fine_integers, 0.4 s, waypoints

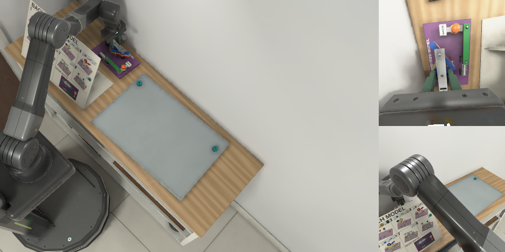R 699 200 928, 0 0 -100, -100 4 0, 31. Base. Camera 96 -619 2376, 35 18 -92, 67 -73 11
69934,19958,92795,21782,-22622,4,3052,0,0,0

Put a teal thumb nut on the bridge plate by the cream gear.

69628,16942,95770,23514,-20790,10,4152,18,18,3
